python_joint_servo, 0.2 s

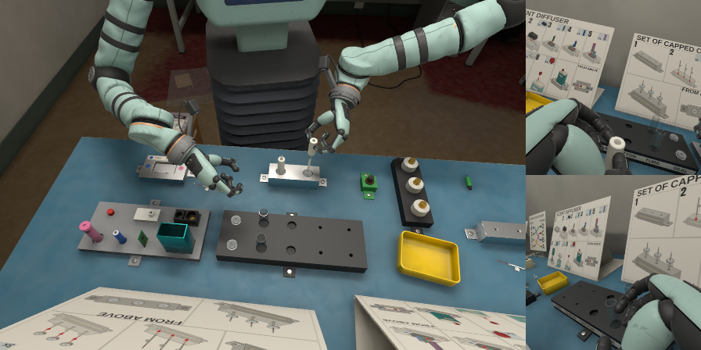R joints 15 35 -20 112 77 -53 55, 450 -98 108, -8 82 -56, 100 10 1, 18, tips 13 18 91, 14 61 91, 5 37 63. L joints 71 58 -102 134 143 73 -28, 404 54 133, 25 -80 -55, -95 -30 0, 5, tips 14 -26 90, 15 -50 91, 6 -37 58. Torso joints 289. Camera 818 -95 618, -59 7 -81, 12 99 -1
right.servo_j([0.263, 0.614, -0.344, 1.947, 1.345, -0.933, 0.957])
right.gripper.move(0.018)
right.move_thumb(0.013, 0.018, 0.091)
right.move_index(0.014, 0.061, 0.091)
right.move_middle(0.005, 0.037, 0.063)
left.servo_j([1.237, 1.009, -1.778, 2.341, 2.503, 1.269, -0.492])
left.gripper.move(0.005)
left.move_thumb(0.014, -0.026, 0.090)
left.move_index(0.015, -0.050, 0.091)
left.move_middle(0.006, -0.037, 0.058)
torso.move(0.289)

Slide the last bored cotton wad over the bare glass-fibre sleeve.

right.servo_j([0.262, 0.614, -0.344, 1.948, 1.345, -0.933, 0.958])
right.move_thumb(0.014, 0.018, 0.091)
right.move_middle(0.005, 0.036, 0.062)
left.servo_j([1.222, 1.005, -1.781, 2.330, 2.487, 1.261, -0.486])
left.gripper.move(0.002)
left.move_thumb(0.014, -0.027, 0.090)
left.move_index(0.015, -0.049, 0.091)
left.move_middle(0.005, -0.037, 0.059)
